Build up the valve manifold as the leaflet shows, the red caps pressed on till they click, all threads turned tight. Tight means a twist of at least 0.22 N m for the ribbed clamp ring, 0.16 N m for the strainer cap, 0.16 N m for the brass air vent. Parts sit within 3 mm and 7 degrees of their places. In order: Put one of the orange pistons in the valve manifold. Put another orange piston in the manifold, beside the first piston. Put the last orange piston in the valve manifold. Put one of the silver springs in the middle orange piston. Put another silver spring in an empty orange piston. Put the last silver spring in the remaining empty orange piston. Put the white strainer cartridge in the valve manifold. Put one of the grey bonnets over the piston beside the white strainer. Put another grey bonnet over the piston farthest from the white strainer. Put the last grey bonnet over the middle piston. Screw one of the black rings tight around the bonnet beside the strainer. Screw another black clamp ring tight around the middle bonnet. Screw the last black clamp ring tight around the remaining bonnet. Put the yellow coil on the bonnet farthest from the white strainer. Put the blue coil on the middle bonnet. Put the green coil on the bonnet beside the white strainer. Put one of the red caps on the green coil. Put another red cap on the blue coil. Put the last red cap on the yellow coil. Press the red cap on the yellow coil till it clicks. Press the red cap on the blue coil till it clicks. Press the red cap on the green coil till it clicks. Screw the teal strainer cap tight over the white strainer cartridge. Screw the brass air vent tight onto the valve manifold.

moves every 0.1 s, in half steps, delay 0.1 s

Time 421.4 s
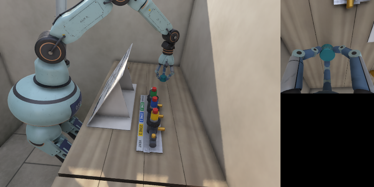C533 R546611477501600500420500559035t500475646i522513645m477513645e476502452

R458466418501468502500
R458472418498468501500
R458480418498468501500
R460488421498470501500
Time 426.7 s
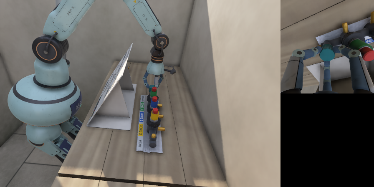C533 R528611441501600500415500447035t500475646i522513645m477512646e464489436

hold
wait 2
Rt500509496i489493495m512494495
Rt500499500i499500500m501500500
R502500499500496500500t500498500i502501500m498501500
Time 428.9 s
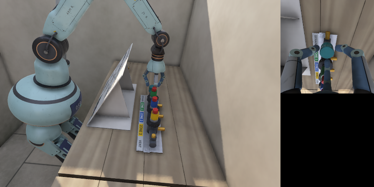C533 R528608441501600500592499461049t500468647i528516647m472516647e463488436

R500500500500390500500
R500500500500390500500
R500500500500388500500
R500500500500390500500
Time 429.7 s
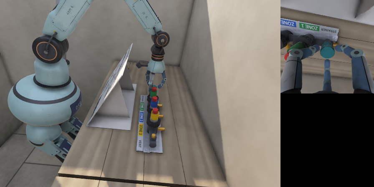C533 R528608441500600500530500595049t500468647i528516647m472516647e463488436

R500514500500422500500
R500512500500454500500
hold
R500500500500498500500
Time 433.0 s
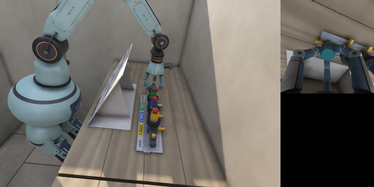C533 R528611442500600500468500405036t500475646i523514646m478512646e464489436

R504498499499608498500
R501498497497596499500t500517492i478487488
R501498497498578501500
R501498497500546500500
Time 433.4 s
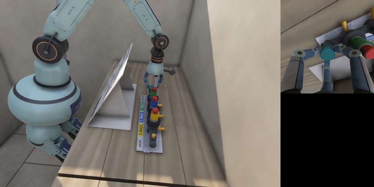C533 R528611442500600500412500452036t500475646i523514646m478512646e464489436

R501498497
R501498497500502500500
Rt500518492i477486488m524489488
Rt500514494i483489491m519491491
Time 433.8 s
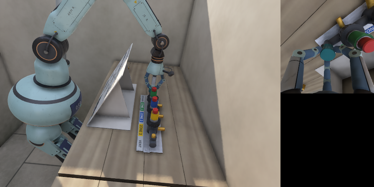C533 R528611442500600500406500465036t500475646i523514646m478512646e464489436

Rt500505499i494496498m507497498
Rt500499500i501501500m499500500
R501498497500496500500t500497500i503502500m497501500
R501498497500492500500t500495500i504502500m496502500
R499492498500478500500
R500484500500458500500i501500500
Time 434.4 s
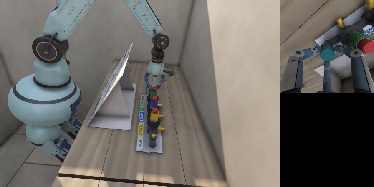C533 R528611441500600500408500461044t500471646i526516646m473514647e464489436

R498488501500428500500t500498500
R500496500500402500500i501500500m499501500
R500500500500392500500
R500500500500390500500t500499500
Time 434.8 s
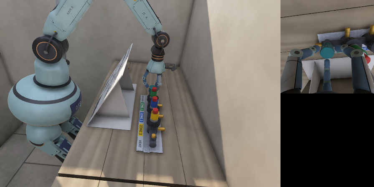C533 R528609441500600500445500416047t500469647i527516646m472515647e463488436

R500500500500390500500
R500500500500390500500
R500500500500388500500
R500500500500390500500
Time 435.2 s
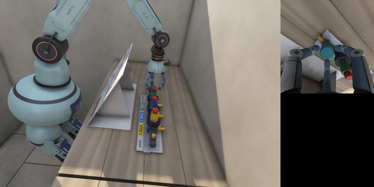C533 R528609441500600499524499403049t500468647i528516646m472516647e463488436

R500500500501388502500
R500500500501390502500
R502500499500390500500
R500500500502390499500
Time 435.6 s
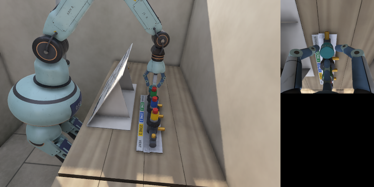C533 R528609441500600500588500452049t500468647i528516646m472516647e463488436

R500500500500390500500
R500500500500388500500
R500500500500388500500
R500500500500390500500
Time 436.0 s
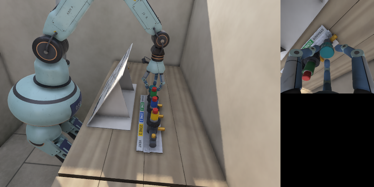C533 R528609441500600500595500533049t500468647i528516646m472516647e463488436

R500500500500390500500
R500500500500390500500
R500500500500390500500
R500502500500390500500
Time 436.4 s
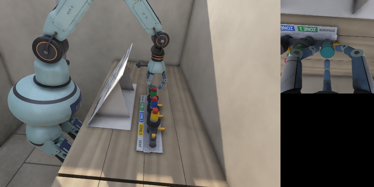C533 R528609441501600500541500591049t500468647i528516646m472516647e463488436

R500508500500402500500
R500514500498420501500
R500512500498454501500
R500506500500484500500
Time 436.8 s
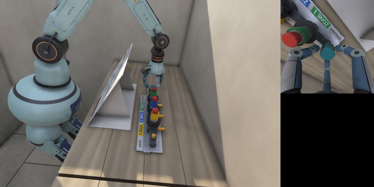C533 R528611441500600500476501597049t500468647i528516646m472516647e464489436

R500500500
hold
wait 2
Rt500505500i496498500m505498500
hold
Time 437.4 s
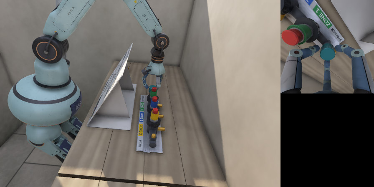C533 R528611441500600500474500596049t500468647i528516646m472516647e464489436

Rt500505500m505498500
Rt500504500i496498500m504498500
Rt500503499i496498499m504497498
Rt500510496i487492495m513492494
Rt500517492i479487489m522487488
Rt500519491i476486487m524487487
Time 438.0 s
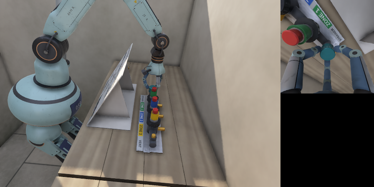C533 R528611441500600500474500596037t500474646i524514646m478513646e464489436

R500500500500514500500t500518492i477486488
R500498500500538500500m522488488
R500498500500564500500i477487488m522487488
R500500500500590500500m521486488
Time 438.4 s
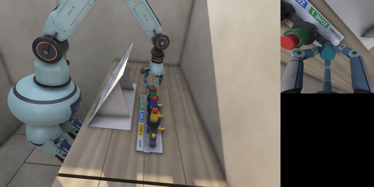C533 R528611441500600500492500600035t500475646i524513646m479513646e464489436

R498500501500606500500
R498498501500610500500
R500500500500610500500
R501500502500608500500
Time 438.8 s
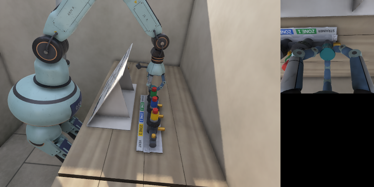C533 R528611441500600500564500576035t500475646i524513646m479513646e464489436

R501498502500610500500
R501500502500612500500i476489488
R501500502500610500500
R501500502500610500500
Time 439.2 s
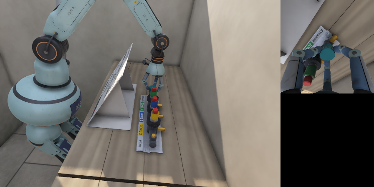C533 R528611441500600500600500505035t500474646i523513646m479512646e464489436

R503500501499610498500
R503500501499610498500
R503500501500610500500
R503500501500610500500
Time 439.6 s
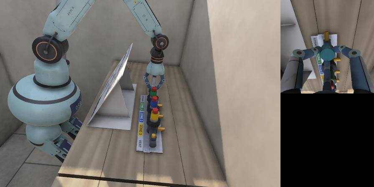C533 R528611441500600500572500431035t500474646i523513646m478512646e464489436

R503500501500610500500
R503498501499612498500
R504500500499610498500
R504500499500610500500
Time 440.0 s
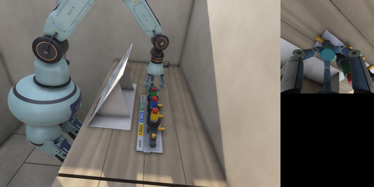C533 R528612442500600500498500400035t500475646i523513646m478512646e464489436

R502498499500610500500
R502500499500610500500
R502500499500602500500
R502498499500590500500
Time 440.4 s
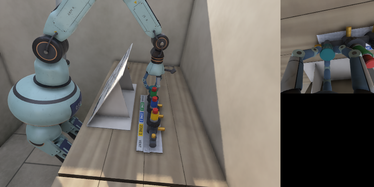C533 R528612442500600500426500433035t500475646i523513646m478512646e464489436

R502498499498564501500
R502500499498530501500
hold
hold
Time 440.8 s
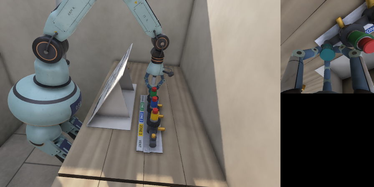C533 R528612442500600500406500465035t500475646i523513646m478512646e465489436

Rt500513495i483490492m517490492
R501498497500498500500t500505499i494497498m506496498
R501498497500496500500t500499500i501500500m499500500
R502498499500492500500t500497500i503502500m498501500
R502492499500478500500t500496500i503502500m497502500
R500484500500458500500
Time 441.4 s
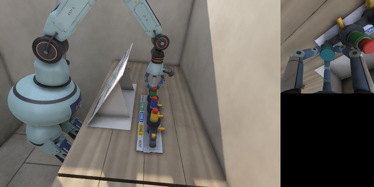C533 R528611442500600500407500463040t500473646i524515646m476514647e465489436

R500488500500428500500
R500496500500402500500
R500500500500392500500t500499500i501500500m499501500
R498500501500390500500
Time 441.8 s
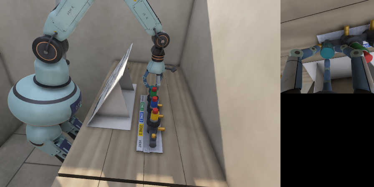C533 R528609442500600500437500423045t500470646i526516646m474515647e463488436

R499500498500390500500t500498500i501500500m498501500
R499500498500390500500i501500500
R500500500501390502500
R500500500501388502500
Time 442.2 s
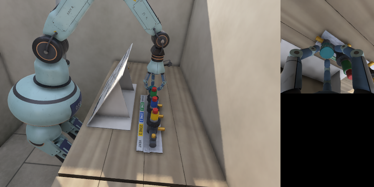C533 R528609441501600499514499401048t500468646i527516646m472516647e463488436

R500500500502390499500
R500500500502388499500
R500500500500390500500
R500500500500390500500
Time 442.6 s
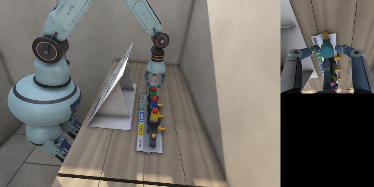C533 R528609441501600500582500443048t500468646i528516646m472516647e463488436

R500500500500390500500
R500500500500388500500
R500500500500388500500
R500500500500390500500
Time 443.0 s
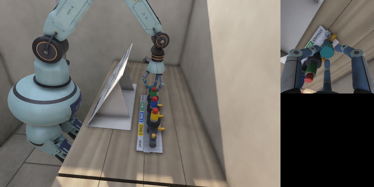C533 R528609441501600500597499523048t500468646i528516646m472516647e463488436

R500500500500388500500
R500500500500390500500
R500500500500390500500
R500502500500392500500
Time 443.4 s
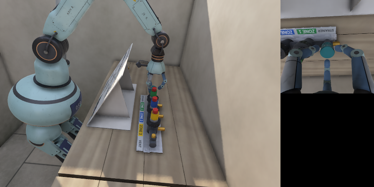C533 R528609441500600500550500587048t500468646i528516646m472516647e463488436

R500510500500402500500
R500516500500422500500
R500512500500454500500
hold
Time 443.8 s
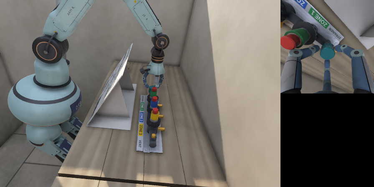C533 R528611441500600500481500598048t500468646i528516646m472516647e464489436

R500500500499498498500
hold
R501500502500500500500
Rt500504500i496498500m504498500
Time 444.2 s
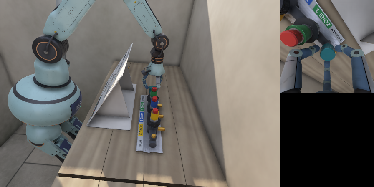C533 R528612441501600500474500596048t500468646i528516646m472516647e464489436

R500500500
Rt500504500m504498500
Rt500504500i496498500m504498500
Rt500501500i497498499m503498499
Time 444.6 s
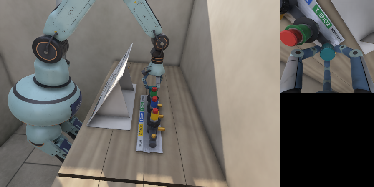C533 R528612442500600500474500596041t500472646i525514646m475514647e465489436

Rt500507498i490494496m510494496
Rt500514494i482489491m518490491
Rt500512495i484490493m515491493
R500498500500504500500m514492493
R500498500500526500500
R500498500500550500500
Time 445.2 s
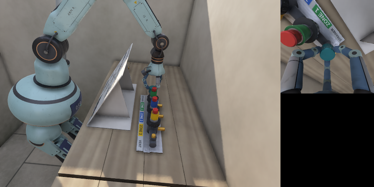C533 R528612442500600500475500597036t500474646i523513646m478512646e465489436

R500498500500578500500i484492493
R500498500500600500500
R500498500500608500500t500512495i483491492m514491493
R500498500500612500500t500514494i481490490m517490491
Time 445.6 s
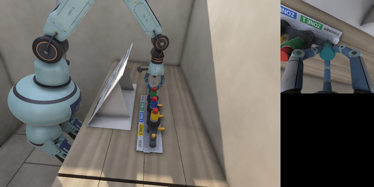C533 R528612441500600500528500596036t500474646i523513646m479513645e465489436

R500498500500612500500t500516493i478489489m519489490
R500498500500612500500i477488488m520488489
R500498500500610500500
R501498502500612500500
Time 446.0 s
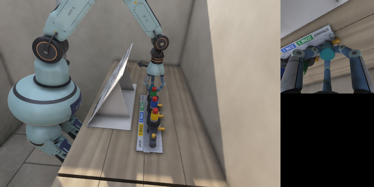C533 R528612441500600500590500544035t500474646i523513646m479512645e465489436

R501498502500612500500
R500498500500610500500
R500498500500612500500
R501498502500612500500
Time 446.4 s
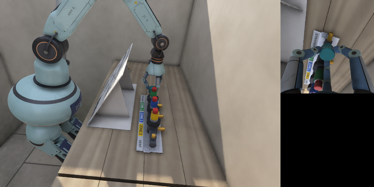C533 R528612441500600500593500464035t500474646i522513645m478512645e465489436

R503498501500612500500
R503498501499610498500
R503498501499610498500t500517492i479488489
R503498501500610500500
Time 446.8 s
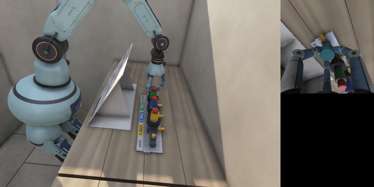C533 R528612441500600500536500407035t500474646i522513645m478512645e465489436

R502498499500610500500
R502498499500610500500
R503498501500598500500
R502498499500580500500
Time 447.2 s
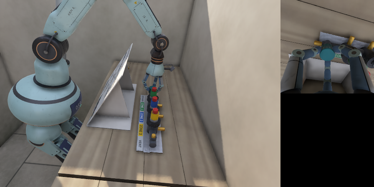C533 R528612442500600500457500410035t500475645i523511645m480514645e465489436

R502498499497546499500t500516493i476492488m517483489
R502498499497518499500i474495488m515480489
Ri473497488m513478489
R501498497i473498488m513476489
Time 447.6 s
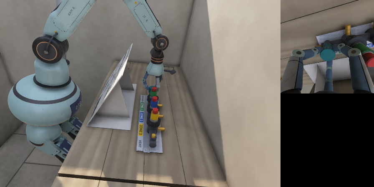C533 R528612442500600499427500432035t500475645i525507645m482518645e465489436

R501498497500504500500
R500498500500518500500i474499489m513475489
R500498500500530500500i474501489m514474488
R500498500500522500500m513473488
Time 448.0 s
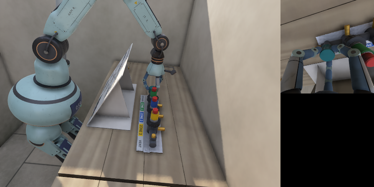C533 R528612441500600500424500435035t500475645i523507645m481518645e465489436

R499498503500510500500i474504489m512471488
R499498503i474506490m512470488
hold
Rt500512495i480503493m511477491
Rt500504498i494500498m504494498
R499498503500502500500t500499500i501500500m499500500
R499496503t500497500i503502500m497501500
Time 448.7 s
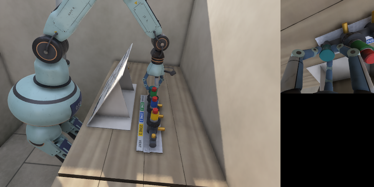C533 R528612441500600500419500442036t500474645i524506645m481520645e465489436

R499494503t500496500m496501500
R500484500i501502500
R501476502t500499500
R498470512500496500500
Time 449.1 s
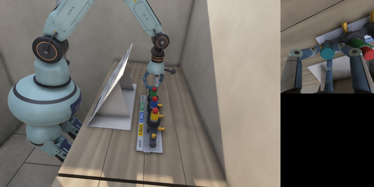C533 R528610441500600500418500442043t500471645i527508645m478521646e464489436

R495472526500488500500t500499501i501504501m497498501
R494476550500476500500t500498501i502506501m496496501
R492486572500464500500t500497501i502507501m496496501
R491494590500454500500
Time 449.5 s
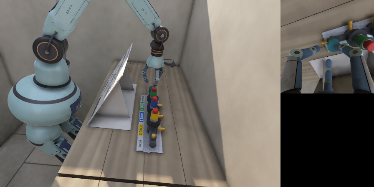C533 R527604450500600500426500432045t500470646i527512646m475519646e461486438

R489500601501450502500m498498500
R488506608501446502500
R485510607500446500500i500501500
R482512606502446499500m499500500
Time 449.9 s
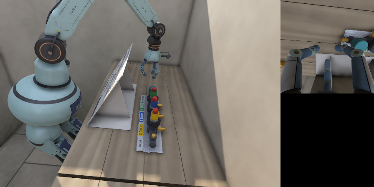C533 R525605472500600499457499410048t500468646i528515646m473516646e461487446

R481514607503446501500
R475516603503448501500
R465516600502448499500
R449516594502446499500
